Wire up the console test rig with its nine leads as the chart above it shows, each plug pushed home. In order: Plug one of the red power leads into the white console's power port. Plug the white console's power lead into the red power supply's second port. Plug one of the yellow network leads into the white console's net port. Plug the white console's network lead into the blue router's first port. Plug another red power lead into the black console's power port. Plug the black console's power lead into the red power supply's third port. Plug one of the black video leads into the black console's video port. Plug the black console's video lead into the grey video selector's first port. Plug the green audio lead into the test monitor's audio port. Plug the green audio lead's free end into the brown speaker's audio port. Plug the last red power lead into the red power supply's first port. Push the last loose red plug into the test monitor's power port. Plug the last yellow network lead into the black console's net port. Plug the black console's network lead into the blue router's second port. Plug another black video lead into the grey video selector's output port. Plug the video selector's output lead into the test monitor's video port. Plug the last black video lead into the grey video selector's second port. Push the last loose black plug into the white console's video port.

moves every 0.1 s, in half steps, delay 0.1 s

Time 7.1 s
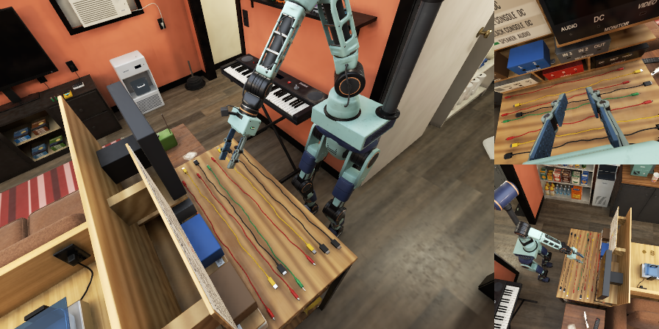C548 R468658399450579465442500582047e554543463

Re497500497
Re493502512
Re489506521
Re486508526
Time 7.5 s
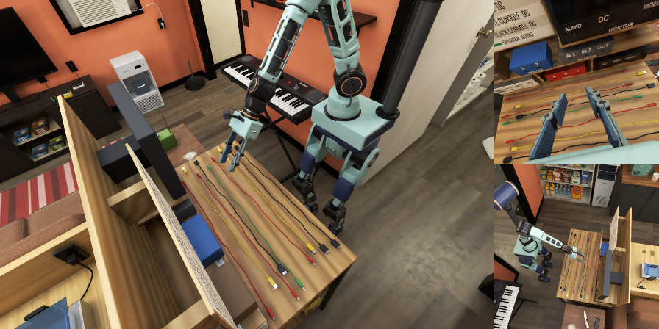C548 R468659397449578463442500581047e553543461

Re483510531
R500500500e480512536
Re477516541
Re474518546
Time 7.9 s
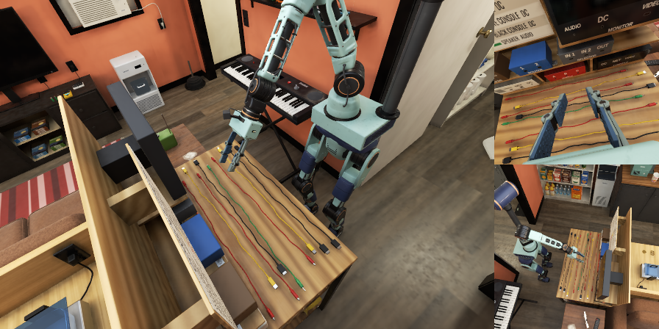C548 R468659397449578464442500582047e550545468

Re471522548
Re470528553
Re466534556
Re463540557
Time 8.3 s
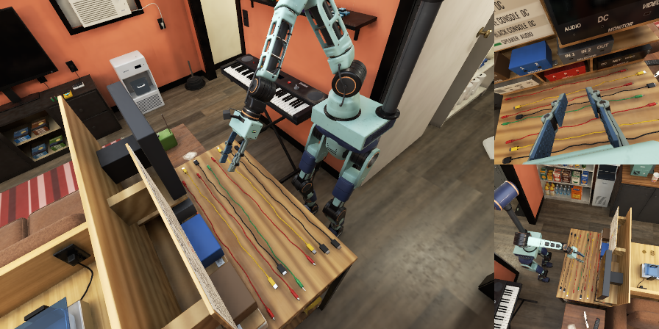C548 R468659397449578464442500582047e544550479

Re461546557
R499504494499500502490e456554554
R496520466494500510500e437566528
R496538433488500517484e415578498
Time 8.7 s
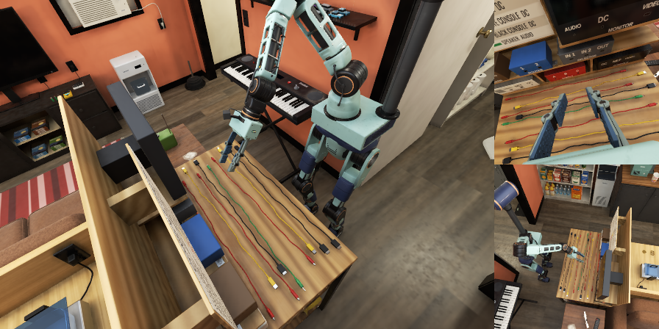C548 R468659396448577464442500582045e535560491

R495540423486500520500
R498534433486500520497
R500526449489500515500
R502518465492498510500
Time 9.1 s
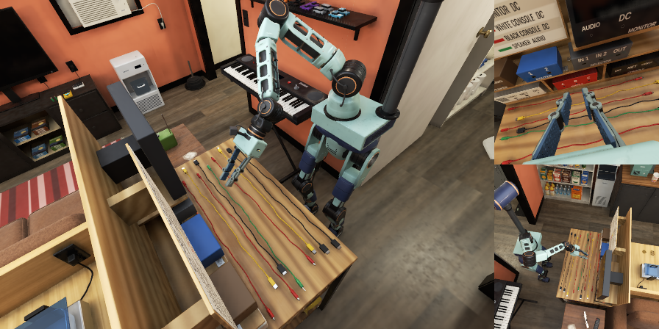C548 R467667382439566457443500582026e517577488

R501510481
R501504496499500502500
hold
hold
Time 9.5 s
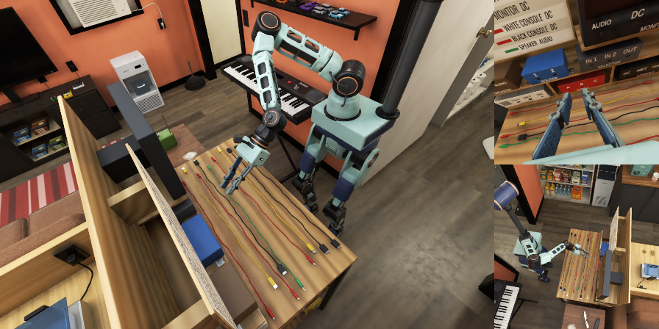C548 R467669377436562454442500582026e512583486

R514510482502500500497
R532520463501500498496
R550530442501500496500e473518434
R559536432503500495500e473520414
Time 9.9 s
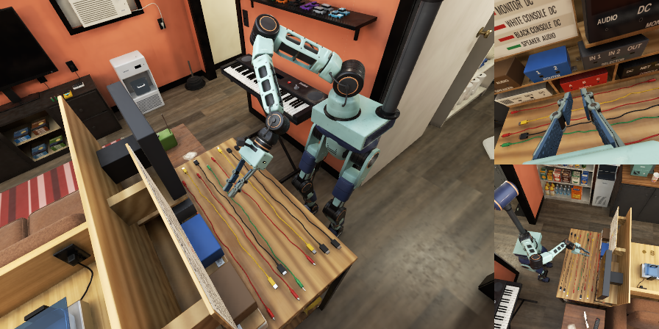C548 R471672373436562455442500582022e510585482

R562540425
R553540429
R533526457
hold
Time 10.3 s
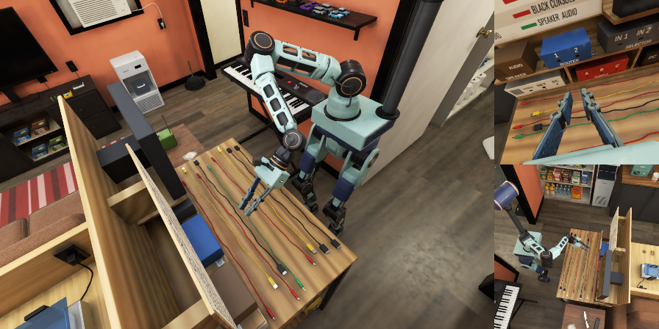C548 R484680358437564456442500582022e504593462

hold
hold
hold
R500500500502500500500
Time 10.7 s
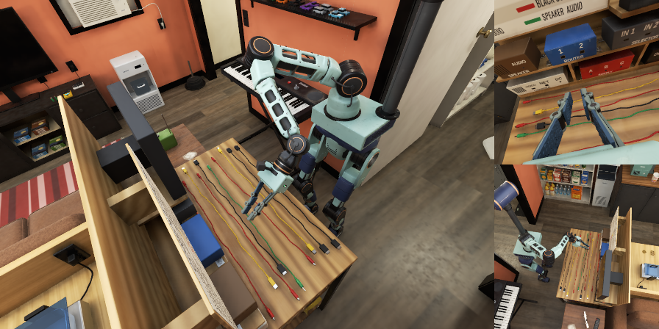C548 R485681356437564456442500582022e504594460

R501496504502498500500
R500492506504494499500
R499486511506492500500
R498482515508490500500
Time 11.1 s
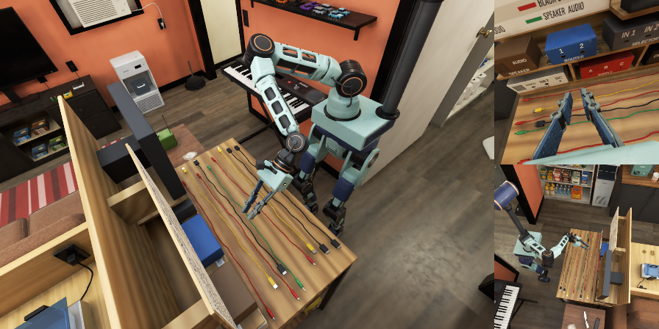C548 R485680357439565456440498580022e504592461

R500478518510486500500e516472531
R501474522510484500500e519468536
R506472523513482501500e522462540
R508468525513478503500e529458540
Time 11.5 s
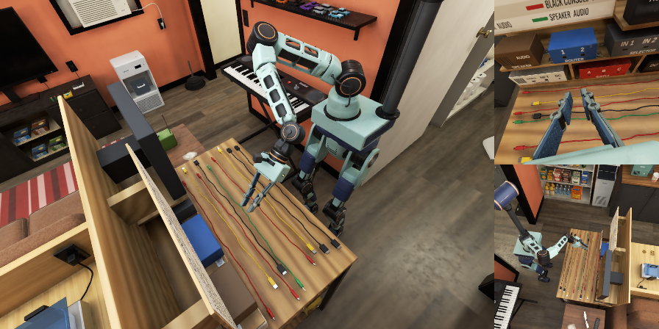C548 R485675362443569454432492573022e508585468

R511464528515474502500e538452544
R517460529515472502500e545448547
R521458528514470505500
R525458527512466505500
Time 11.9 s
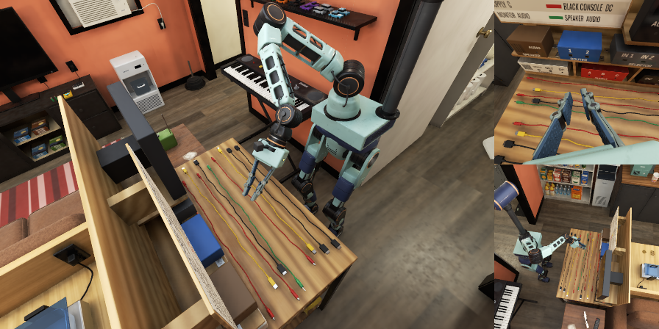C548 R488666368451572451419483556022e515575478

R533458525512464507500
R537456524513464509500
R540458521511462512500e577442526
R544462518509460512500e583444519
